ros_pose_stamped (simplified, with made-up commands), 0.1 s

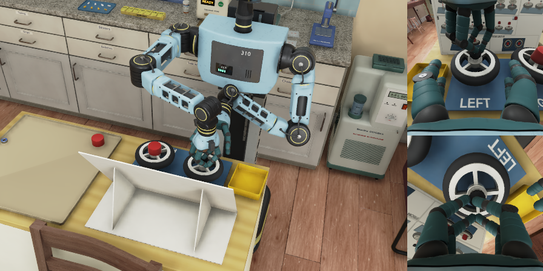R 475 3 107, 0 0 -100, -66 75 0, 2, tips 20 -15 130, 19 3 124, -19 6 127, -19 -5 127. L 387 -5 108, 93 -1 -37, -1 -100 0, 112, tips 19 66 131, 19 -66 131, -19 -66 131, -19 66 131. Base. Camera 1495 290 1112, -73 -21 -64, -31 95 4
right_pose: {position: {x: 0.4754, y: 0.0035, z: 0.1066}, orientation: {x: 0.355, y: -0.935, z: -0.002, w: 0.001}}
right_gripper: {position: 0.0019}
right_thumb: {thumb_x: 0.0197, thumb_y: -0.0153, thumb_z: 0.1301}
right_index: {index_x: 0.0186, index_y: 0.0029, index_z: 0.1241}
right_middle: {middle_x: -0.0186, middle_y: 0.0062, middle_z: 0.1271}
right_ring: {ring_x: -0.0186, ring_y: -0.0047, ring_z: 0.1267}
left_pose: {position: {x: 0.3871, y: -0.0048, z: 0.1082}, orientation: {x: 0.827, y: -0.003, z: 0.562, w: 0.002}}
left_gripper: {position: 0.1117}
left_thumb: {thumb_x: 0.0186, thumb_y: 0.0661, thumb_z: 0.1311}
left_index: {index_x: 0.0186, index_y: -0.0661, index_z: 0.1310}
left_middle: {middle_x: -0.0186, middle_y: -0.0656, middle_z: 0.1311}
left_ring: {ring_x: -0.0186, ring_y: 0.0664, ring_z: 0.1314}
base: {forward: 0.0000, left: 0.0000, turn_left: 0.000}

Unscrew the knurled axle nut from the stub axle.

right_pose: {position: {x: 0.4650, y: 0.0105, z: 0.1010}, orientation: {x: 0.643, y: -0.766, z: 0.001, w: -0.001}}
right_gripper: {position: 0.0000}
right_thumb: {thumb_x: 0.0187, thumb_y: -0.0043, thumb_z: 0.1271}
right_index: {index_x: 0.0186, index_y: -0.0001, index_z: 0.1251}
right_middle: {middle_x: -0.0186, middle_y: 0.0002, middle_z: 0.1251}
right_ring: {ring_x: -0.0186, ring_y: 0.0013, ring_z: 0.1247}
left_pose: {position: {x: 0.3876, y: -0.0046, z: 0.1077}, orientation: {x: 0.827, y: -0.003, z: 0.562, w: 0.002}}
left_middle: {middle_x: -0.0186, middle_y: -0.0657, middle_z: 0.1310}
left_ring: {ring_x: -0.0186, ring_y: 0.0663, ring_z: 0.1315}
